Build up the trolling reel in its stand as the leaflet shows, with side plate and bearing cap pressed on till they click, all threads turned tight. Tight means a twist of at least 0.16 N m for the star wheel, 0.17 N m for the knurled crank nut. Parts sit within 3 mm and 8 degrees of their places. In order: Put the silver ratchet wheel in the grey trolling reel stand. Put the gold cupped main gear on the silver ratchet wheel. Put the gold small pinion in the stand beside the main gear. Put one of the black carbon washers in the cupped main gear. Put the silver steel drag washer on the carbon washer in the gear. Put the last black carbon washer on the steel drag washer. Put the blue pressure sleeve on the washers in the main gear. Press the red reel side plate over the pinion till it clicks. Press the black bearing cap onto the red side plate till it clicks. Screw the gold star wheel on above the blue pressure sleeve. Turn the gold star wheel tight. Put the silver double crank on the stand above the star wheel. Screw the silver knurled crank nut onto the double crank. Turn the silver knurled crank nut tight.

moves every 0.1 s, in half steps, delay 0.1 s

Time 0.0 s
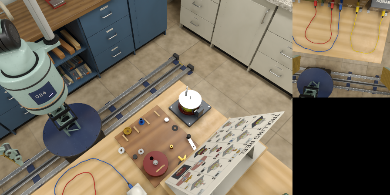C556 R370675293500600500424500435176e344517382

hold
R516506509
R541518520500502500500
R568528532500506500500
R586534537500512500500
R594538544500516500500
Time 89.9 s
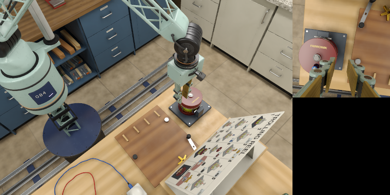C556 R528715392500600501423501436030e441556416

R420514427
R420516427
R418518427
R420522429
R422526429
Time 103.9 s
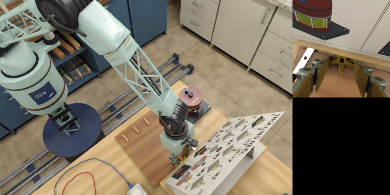C556 R527755335512599488432500427058e448583383

hold
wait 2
R493478510500498500500
R485454521500492502500
R482432537500468506500
R487430549499444512500
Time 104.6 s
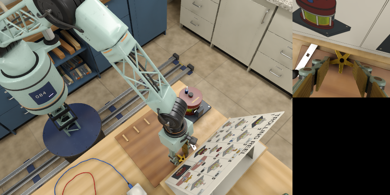C556 R525750337513598488434499425057e446578384

R497436556501432516500
R503446558501428516500
R507458554503426514500
R511462555505428512500
R513464555505428510500
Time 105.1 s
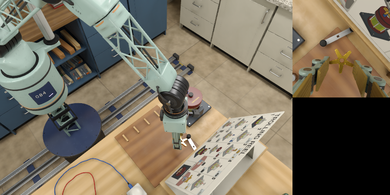C556 R524735351508599493489494401057e442567393

R513470555506428508500
R515470553506426508500
R515470551506426506500
R515472551508428506500
R515474553508428504500
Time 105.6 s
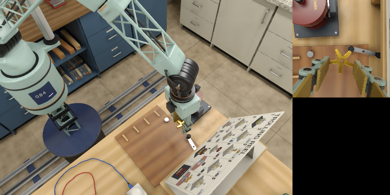C556 R527726366503600499555498417057e443564401

R517474553510428503500
R517476553510428503500
R517476555510428501500
R519476557510428501500
R521476559512428501500
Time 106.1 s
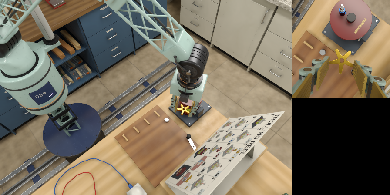C556 R531719380498600506595504471057e444563407

R522476563512428499500
R522476567514430497500
R524476572514434497500
R526482568512448497500
R522490561508466498500
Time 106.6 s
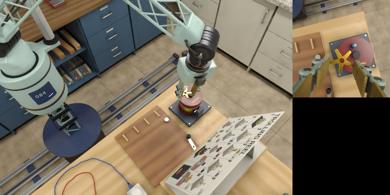C556 R537711400492599513591502541057e449565416

R515500545506484498500
R512510529
R505518512
R502518504
R500512500500500500500
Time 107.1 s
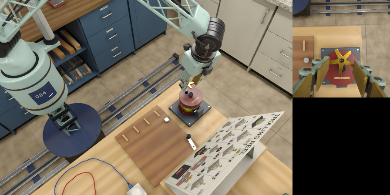C556 R541713409491598515586500551057e451567419

hold
R500502500
hold
hold
hold
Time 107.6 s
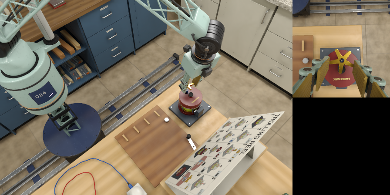C556 R541714409491598515586500551057e452568419

R498502500
R498508500
R500516498
R500520498
R500518500
R500512500500500498500
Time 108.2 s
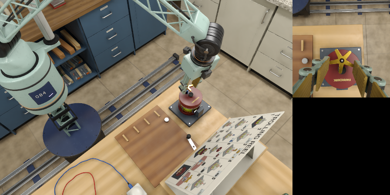C556 R541717408490598515586500551057e453569419

R500508500
hold
hold
hold
R500504500
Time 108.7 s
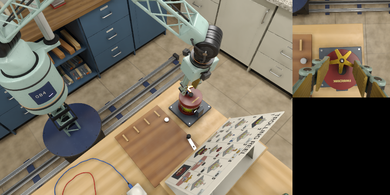C556 R541719408491598515586500551057e453570419

R500510500
R500512500
R500510500
hold
hold
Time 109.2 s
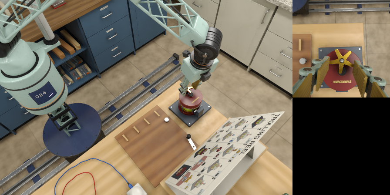C556 R541721408491598516586499551057e454571418

R500502500500500500511
hold
hold
hold
hold
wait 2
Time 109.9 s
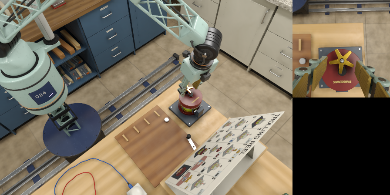C556 R541721408491598516586499551068e454571418

hold
R496500506492486494500
R493498512485470487500
R491494518481456485500
R493496514479448485500
R493500510486444491500
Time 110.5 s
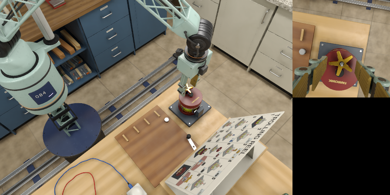C556 R539721411498600505571498571069e451565424

R498500506494446496500
R500502498498460500500
R500502500500474502471
R500498500500488500500
hold
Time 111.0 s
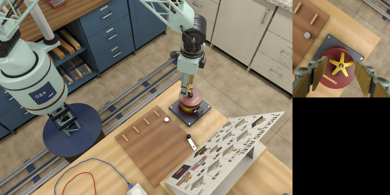C556 R539721412500600500540500592062e449562428

R500500500
hold
R500502500
R500504500500506500500
R500504500500530500500
R500504500500558500500
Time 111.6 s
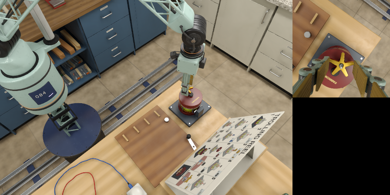C556 R539722412501600500541500591057e449562428

R500504500500574500500
R500504500500578500500
R500504500502580500500
R500504500502580500500
R500504500500580500500
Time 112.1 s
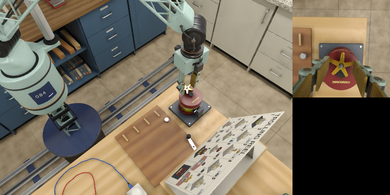C556 R539722412501600500588500548057e449562428

R500504500500582500500
R500504500500582500500
R500504500500582500500
R500504500500580500500
R500504500500580500500
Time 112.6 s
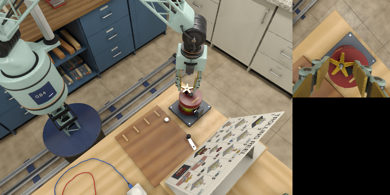C556 R539722412500600500597500475057e449562428

R500504500500580500500
R500502500500580500500
R500502500500582500500
R500502500500582500500
R500502500500580500500
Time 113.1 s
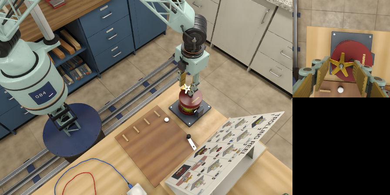C556 R539722412500600499553500415057e449562428

R500502500500580500500
R500502500500580500500
R500502500500580500500
R500502500500578500500
R500502500500578500500
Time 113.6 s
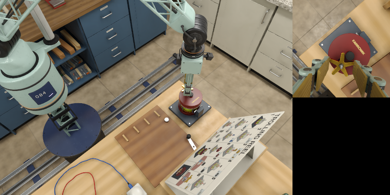C556 R539722412499600500479500402057e449562428

R500502500500580500500
R500502500500580500500
R500502500500580500500
R500502500500580500500
R500502500500580500500
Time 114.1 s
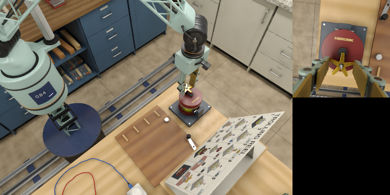C556 R539722412499600500418499443057e449563428

R500502500500578500500
R500502500500578500500
R500502500500580500500
R500502500500580500500
R500502500500580500500
